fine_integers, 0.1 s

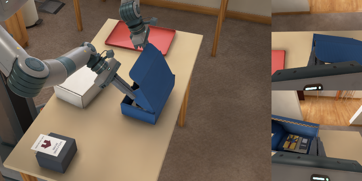R 663 -118 152, 75 -1 -67, -8 -99 -8, 2. L 691 93 176, 40 4 -92, 12 -99 1, 2. Base. Camera 967 -1016 1106, -22 68 -70, 95 30 -1
66312,-11801,15216,-28284,1572,-12689,208,69068,9272,17627,-30585,-1858,-6406,249,0,0,0

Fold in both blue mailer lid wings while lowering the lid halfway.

64905,-11965,11651,-26993,1453,-15239,1,66987,9331,16043,-29942,-2280,-9122,49,0,11,1
